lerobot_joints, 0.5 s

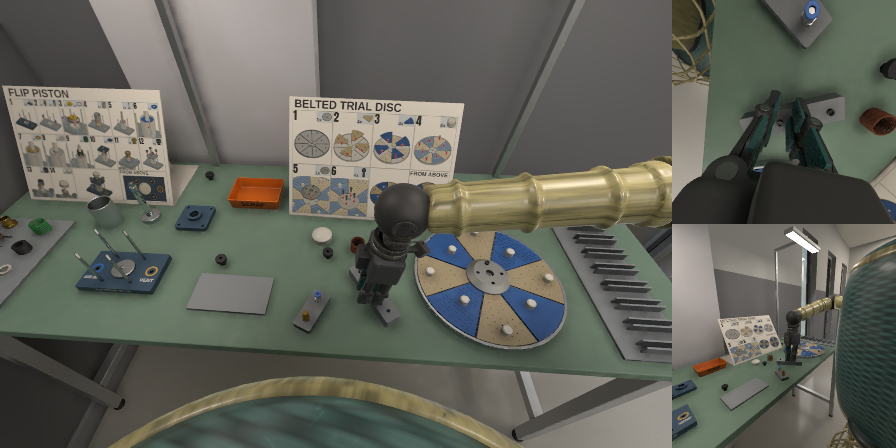R joints 99 30 78 132 -89 -72 -3, 466 50 46, -4 13 -99, 97 26 0, 19. Torso joints 602. Base. Head 17 47. Camera 127 22 601, 66 20 -73, 29 -96 0
{"j1.pos": 98.6, "j2.pos": 29.7, "j3.pos": 78.3, "j4.pos": 132.4, "j5.pos": -88.9, "j6.pos": -72.0, "j7.pos": -3.3, "grip.pos": 17, "t1.pos": 602.1, "forward.pos": 0.0, "left.pos": 0.0, "turn_left.pos": 0.0, "pan.pos": 16.7, "tilt.pos": 46.7}

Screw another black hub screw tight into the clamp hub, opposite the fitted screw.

{"j1.pos": 98.6, "j2.pos": 29.6, "j3.pos": 78.2, "j4.pos": 132.4, "j5.pos": -89.0, "j6.pos": -71.9, "j7.pos": -3.2, "grip.pos": 1, "t1.pos": 602.1, "forward.pos": 0.0, "left.pos": 0.0, "turn_left.pos": 0.0, "pan.pos": 16.6, "tilt.pos": 46.7}
